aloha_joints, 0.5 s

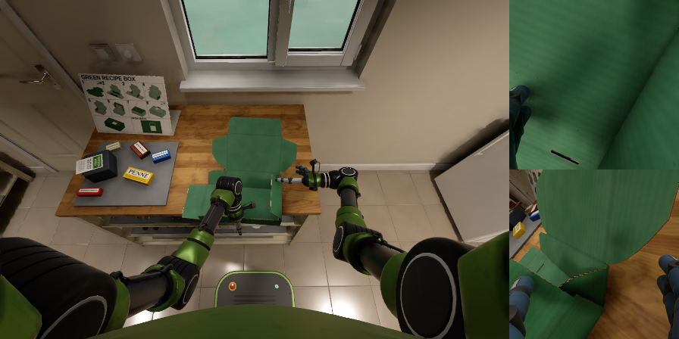R joints 19 16 50 77 -106 15, 561 -154 926, 48 73 -49, 59 -68 -44, 126, tips 0 -74 146, 12 74 147, -12 74 147. L joints -20 2 78 18 -106 32, 409 77 824, 16 1 -99, -97 -21 -16, 126, tips 0 75 146, 12 -74 147, -12 -74 146. Torso joints 783. Base. Head 0 60. Camera 97 -2 1772, 50 0 -87, 0 -100 0
[-0.346, 0.041, 1.355, 0.306, -1.842, 0.561, 1.00, 0.000, 0.075, 0.146, 0.012, -0.074, 0.147, -0.012, -0.074, 0.146, 0.330, 0.284, 0.879, 1.336, -1.846, 0.253, 1.00, 0.000, -0.074, 0.146, 0.012, 0.074, 0.147, -0.012, 0.074, 0.147, 0.783, 0.000, 0.000, 0.000, -0.001, 1.046]

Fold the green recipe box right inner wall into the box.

[-0.330, 0.078, 1.277, 0.326, -1.863, 0.541, 0.93, 0.000, 0.075, 0.146, 0.012, -0.067, 0.149, -0.012, -0.055, 0.152, 0.279, 0.399, 0.584, 1.357, -1.829, -0.008, 1.00, 0.000, -0.073, 0.146, 0.012, 0.074, 0.147, -0.012, 0.074, 0.147, 0.782, 0.000, 0.000, 0.000, -0.003, 1.046]
